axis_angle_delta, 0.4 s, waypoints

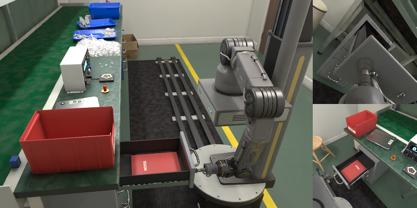R 277 269 55, 100 0 0, 0 -53 85, 40. Base. Camera 505 952 801, -10 -85 -52, -99 11 0

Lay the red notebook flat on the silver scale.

position: -0.5 0.1 0.0; rotation: -0.62 -0.70 -0.35 0.1
base: 0.0 0.0 0.0
